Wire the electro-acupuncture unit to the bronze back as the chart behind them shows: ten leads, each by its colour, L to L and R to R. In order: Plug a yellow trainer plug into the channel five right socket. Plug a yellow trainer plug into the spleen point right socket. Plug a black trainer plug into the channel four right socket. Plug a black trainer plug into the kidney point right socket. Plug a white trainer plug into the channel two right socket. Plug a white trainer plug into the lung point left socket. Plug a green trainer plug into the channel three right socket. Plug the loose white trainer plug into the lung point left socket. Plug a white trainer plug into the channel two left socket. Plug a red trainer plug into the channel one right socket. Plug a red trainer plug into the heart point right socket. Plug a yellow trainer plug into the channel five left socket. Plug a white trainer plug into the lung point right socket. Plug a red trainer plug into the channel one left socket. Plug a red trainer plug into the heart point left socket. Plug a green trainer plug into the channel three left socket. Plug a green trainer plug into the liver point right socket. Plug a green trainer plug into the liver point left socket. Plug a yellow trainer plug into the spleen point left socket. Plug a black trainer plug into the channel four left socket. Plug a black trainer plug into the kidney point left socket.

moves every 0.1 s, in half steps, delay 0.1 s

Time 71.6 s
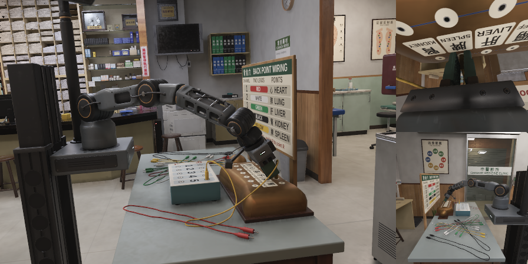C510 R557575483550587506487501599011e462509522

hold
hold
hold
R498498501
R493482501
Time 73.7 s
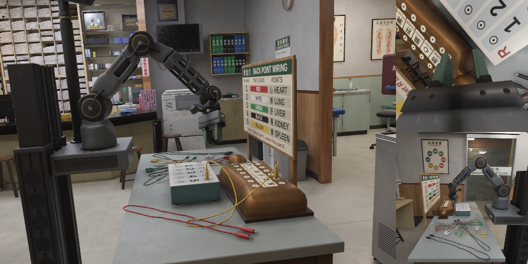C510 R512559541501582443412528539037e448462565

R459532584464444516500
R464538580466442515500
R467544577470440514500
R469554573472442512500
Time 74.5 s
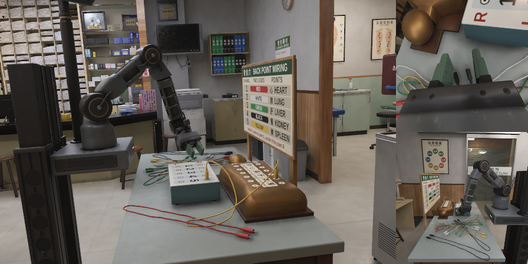C510 R497579574546553428414506450037e450473595

R498530507495488504500
R500514500
R502504499500498500500
hold
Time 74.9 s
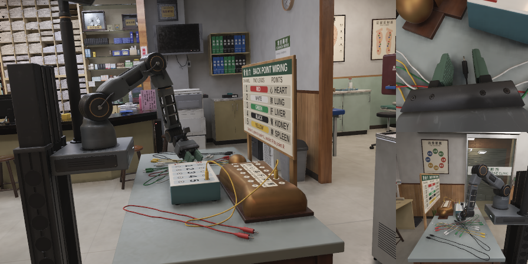C510 R496586576552550431420500440037e452480599

R500500500
R498502501500500500489
R497512502
R497520505
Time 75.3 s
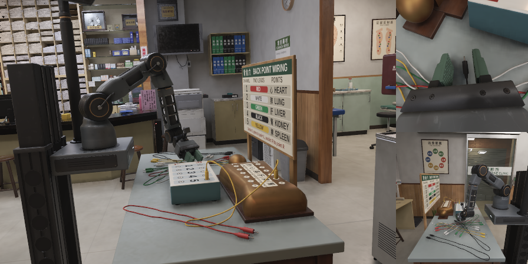C510 R496587576553550431421500439037e452480599

R497524505500498500500
R497524502
R497522500
R500520500
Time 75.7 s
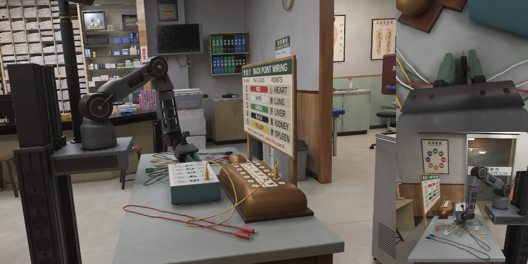C510 R496591577553550432421500438026e454484601

R500512500
R500504500
R500504500501500502475
hold
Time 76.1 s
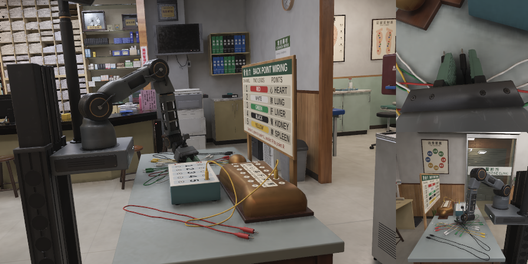C510 R496594577554549432421500438026e455486602

hold
hold
hold
hold
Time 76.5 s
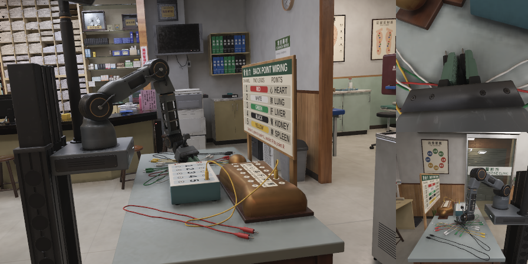C510 R496594578554550432422501438012e455486602

hold
hold
hold
hold
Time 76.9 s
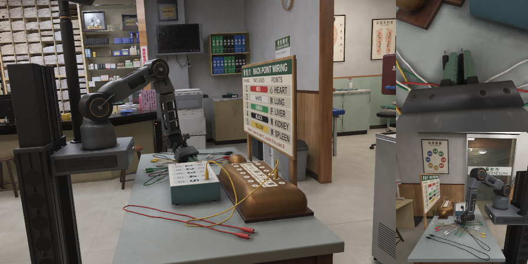C510 R496594578554550432421501438011e455486602

R498486497
R498464497501504502500
R498436491508516501500
R498420481514530502500
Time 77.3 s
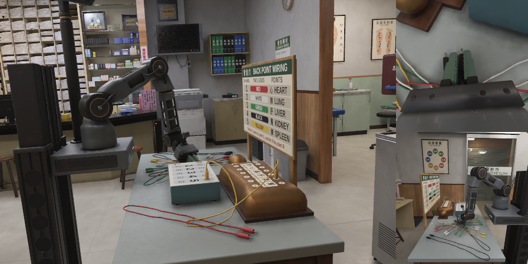C510 R496590577553551432421500439010e453483601

R497420467524542504500
R497428454532552505500
R496438447537556504500
R498450446539554505500
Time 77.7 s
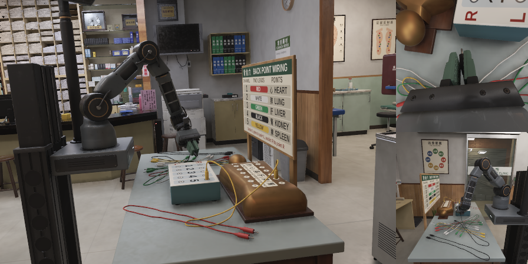C510 R495574571531564430407507465010e446466588

R498460446541552503500
R499464444543550499500
R501470443542550495500
R502474442544548491500
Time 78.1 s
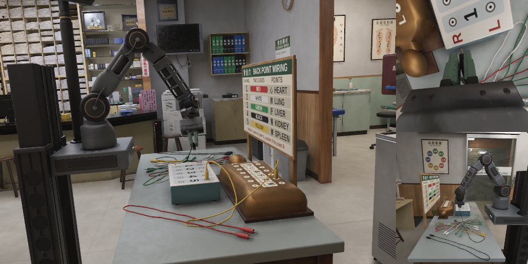C510 R494564559505584446401510506010e440457573

R504476441544546488500
R506478439544546485500
R507482435542548482500
R509484434539548479500
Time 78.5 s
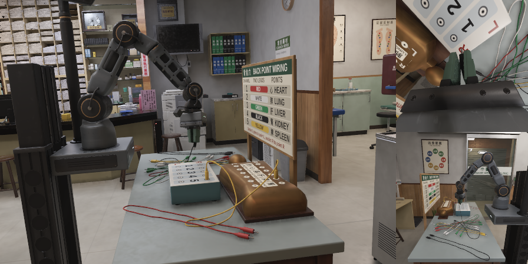C510 R495559546499597477410509544010e434452560

R509488431537546473500
R511492427535546470500
R512498422531548468500
R513504420528550468500
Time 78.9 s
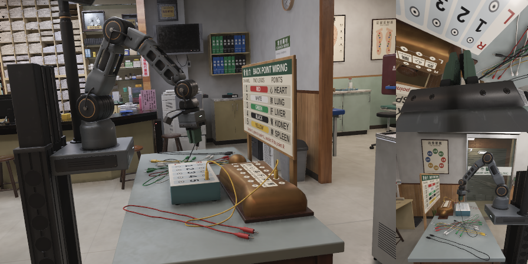C510 R497556530515599504433507574010e430451550

R514514418522552467500
R514524418519552469500
R509538431513546477500
R506548449509538485500
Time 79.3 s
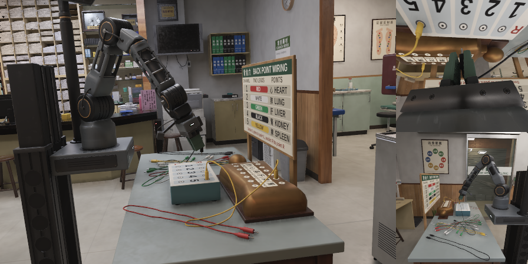C510 R500559512541591510467504594010e430454540

R503544472507526492500
R501532489505514496500
R499516498503506500500
hold
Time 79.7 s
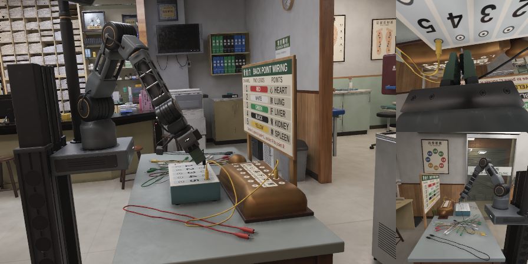C510 R501568504549587506487500599010e434459533

hold
hold
R503512500
R503522500
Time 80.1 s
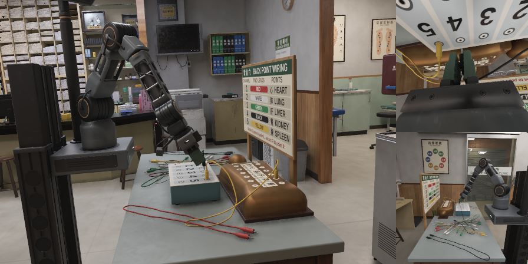C510 R501568504549587506488500599011e434459533

R502522499
R502516499
R500514500
R500514500
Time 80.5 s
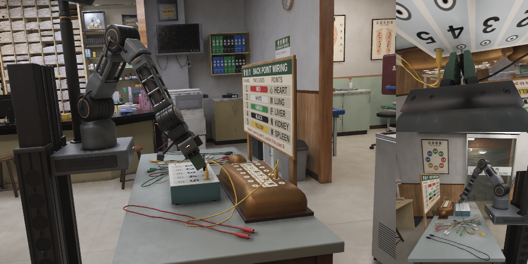C510 R501573504549587506488500599011e437461531

hold
R500506500
hold
hold
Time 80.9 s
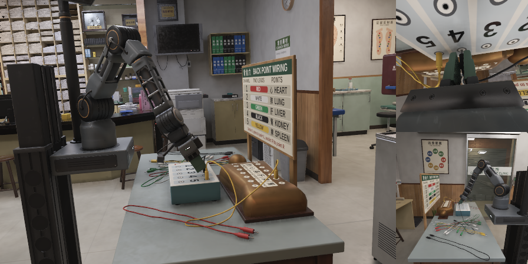C510 R501574504549587506488500599010e438462531

hold
R500514500
R500524500
R500526500
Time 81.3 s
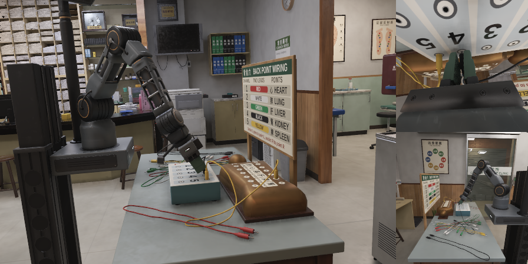C510 R501575504550587506488500599011e438463530

R498528501
R498522501
R498518501
R498508501
